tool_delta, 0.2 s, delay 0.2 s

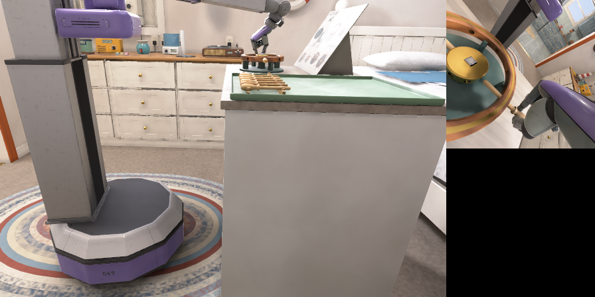R 185 98 1461, 15 96 22, -99 14 6, 0, tips 15 37 122, 16 62 122, 7 33 70, -8 29 65, -17 31 58. Base. Camera 1020, 1 39 92, 100 -2 0

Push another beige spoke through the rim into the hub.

R503499500500501501501t503516493i502488497m500500500r500500498l501500502 B500500500
